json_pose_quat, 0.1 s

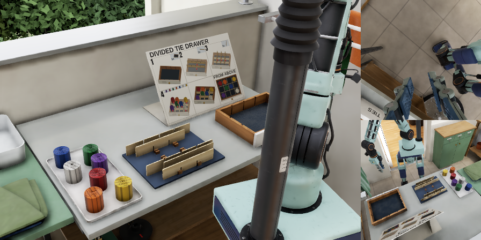R 296 -287 169, -11 4 -99, -94 31 12, 31. Base. Camera -555 484 816, 81 -29 -51, -33 -94 1
{"arm": {"position": [0.296, -0.287, 0.169], "rotation": [0.034, 0.586, -0.808, -0.050], "gripper": 0.031}, "base": [0.000, 0.000, 0.000]}

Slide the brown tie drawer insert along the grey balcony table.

{"arm": {"position": [0.321, -0.311, 0.158], "rotation": [0.082, 0.621, -0.780, 0.004]}}
